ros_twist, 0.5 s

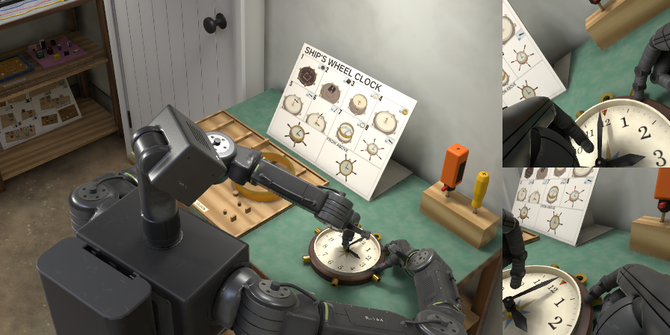R 576 -188 833, -13 66 -74, 98 20 1, 39, tips 16 4 104, 15 76 106, 5 37 61, -8 34 54, -17 33 49. L 557 -104 859, 0 0 -100, -98 -19 0, 8, tips 13 -24 105, 13 -54 105, 5 -37 62, -8 -34 55, -18 -33 50. Base. Camera -530 -652 2054, 61 48 -63, 61 -79 -1

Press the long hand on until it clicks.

right_twist: {linear: {x: 0.000, y: 0.000, z: 0.000}, angular: {x: 0.00, y: 0.00, z: 0.00}}
right_gripper: {position: 0.040}
right_thumb: {thumb_x: 0.000, thumb_y: 0.000, thumb_z: 0.000}
right_index: {index_x: 0.000, index_y: 0.000, index_z: 0.000}
right_middle: {middle_x: 0.000, middle_y: 0.000, middle_z: 0.000}
right_ring: {ring_x: 0.000, ring_y: 0.000, ring_z: 0.000}
right_little: {little_x: 0.000, little_y: 0.000, little_z: 0.000}
left_twist: {linear: {x: -0.003, y: 0.001, z: -0.002}, angular: {x: 0.01, y: 0.02, z: -1.98}}
left_gripper: {position: 0.003}
left_thumb: {thumb_x: 0.000, thumb_y: -0.010, thumb_z: -0.002}
left_index: {index_x: 0.000, index_y: 0.005, index_z: 0.000}
left_middle: {middle_x: 0.000, middle_y: 0.000, middle_z: 0.000}
left_ring: {ring_x: 0.000, ring_y: 0.000, ring_z: 0.000}
left_little: {little_x: 0.000, little_y: 0.000, little_z: 0.000}
cmd_vel: {linear: {x: 0.000, y: 0.000}, angular: {z: 0.000}}
